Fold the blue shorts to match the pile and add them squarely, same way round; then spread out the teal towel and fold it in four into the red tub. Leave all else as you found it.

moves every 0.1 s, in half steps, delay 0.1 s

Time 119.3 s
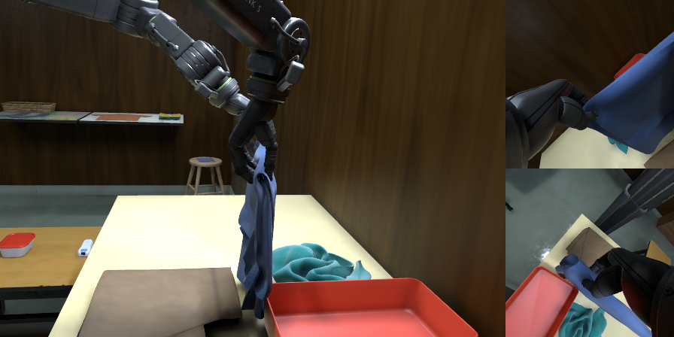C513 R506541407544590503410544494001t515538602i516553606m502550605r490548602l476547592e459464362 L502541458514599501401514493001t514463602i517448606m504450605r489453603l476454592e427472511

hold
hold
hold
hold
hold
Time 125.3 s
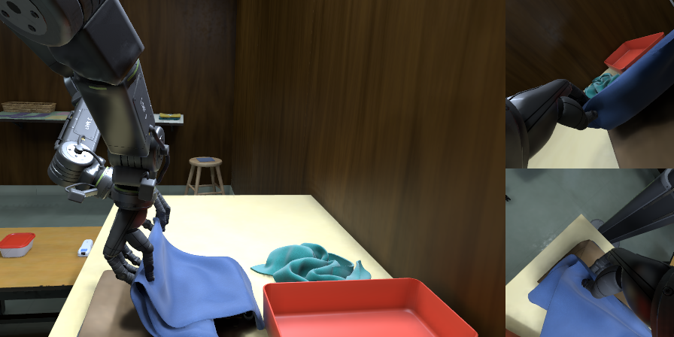C513 R462581399554584509417554486001t515538602i516553606m502550605r490547601l476547592e453483346 L453581450537593506409538485001t514463602i517448606m504450605r489453603l476454592e401513509

hold
R480514496500500497500 L482516497500498497500e476520494
R461532492502500496500e488532492 L462532493500498494500e451538489
R445544489502500493500e477550486 L445546492502500493500e433550484
R440548489502500493500e476554484 L440548492501500492500e432550482
R444544490502500493500 L444544493502500490500e433544481
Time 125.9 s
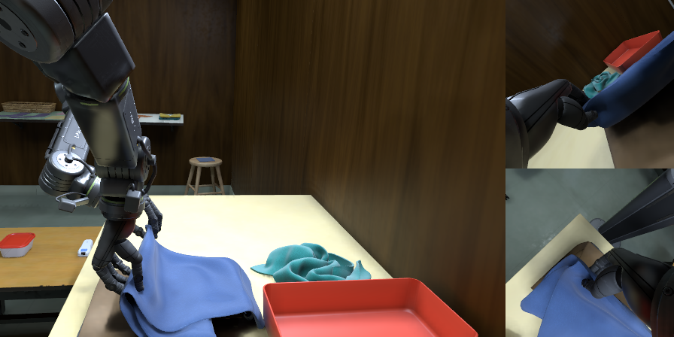C513 R456586398556582510419557486001t515538602i516553606m502550605r490547601l476547592e451489345 L447586449540591506410540485001t514463602i517448606m504450605r489453603l476454592e393519507

R450540491500500494500 L448540492e438540480
R455536491500500494500 L454536493502500493500e439534479
R457532493 L457534493502500493500e442530479
R459528493502500496500 L461530494501500492500e445526479
R461526492502500496500r500497499 L461526494501500492500e446524481
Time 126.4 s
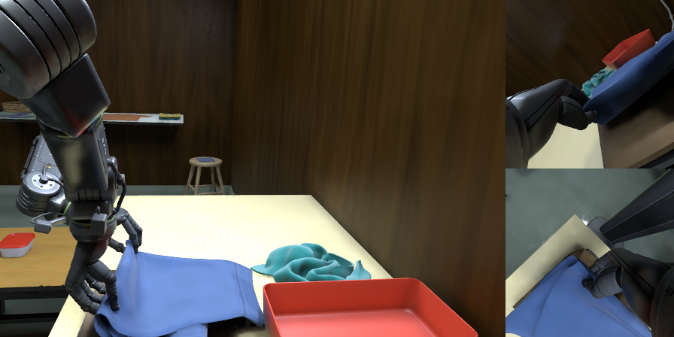C513 R448594397559580510421559486001t515538602i516553606m502550605r490547601l476547592e448495345 L439594448545589507412545485001t514463602i517448606m504450605r489453603l476454592e381526503

R464522492502500496500 L464524495502500493500e452520481
R467520492 L466520495502500493500e459518483
R471516494500500497500r500496499 L470516497e464514483
R475514495500500497500 L475514498500498494500e470512487
R482508497 L480510499
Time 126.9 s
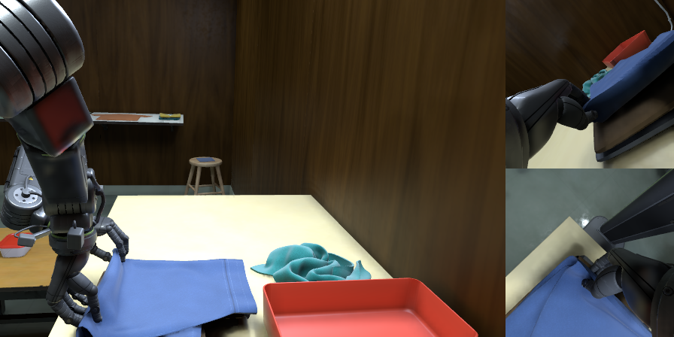C513 R442598396560579510422561487001t515538602i516553606m502550605r490547602l476547592e445499344 L433598447548587508414549486001t514463602i517448606m504450605r489453603l476454592e373529500

Rr501496498
hold
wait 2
R493504498 L494504500
R489508496 L490508498e488504492
R488512495 L487512498e481506490
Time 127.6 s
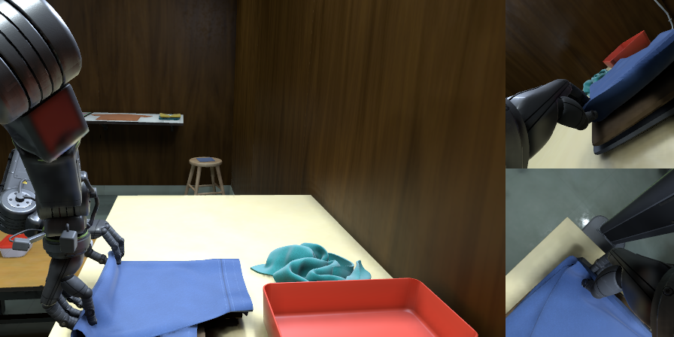C513 R440599396561579510422562487001t515538602i516553606m502550605r490547601l476547592e445501344 L432599447549587508415550485001t514463602i517448606m504450605r489453603l476454592e372530499

R489510496 L489510499e478506490
L492508499
hold
Rl501499499 L497502500
hold
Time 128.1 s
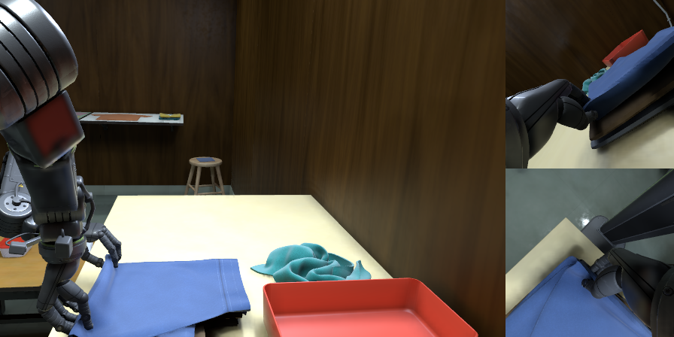C513 R439600395561579510423562487001t515538602i516553606m502550605r490547601l477547592e444502345 L431600446549587508415550485002t514463602i517448606m504450605r489453603l476454592e369531498

hold
Rt503528483i500477490r500497499 Lt503472482i500524489m500511495
Rt500515493i501484494m501493497r500499500l500502500 Lt501484493i500516495m500507498r500501499l500498500e493500498
R499498498t498497501i501495498m501499499r500504501l500506500 L500500500t499503501i501505499m500501500r500496499l500494500
R502496499t497490502i499499499m501501500r500505501l500506500 L503498500t498509502i501501499m500499500r500495499l500494500e483502496
R504496499t497487502i499502499m501504500r500508500l500508500 L504496502t498512502i501498499m500496500r500492499l500493500e483502496
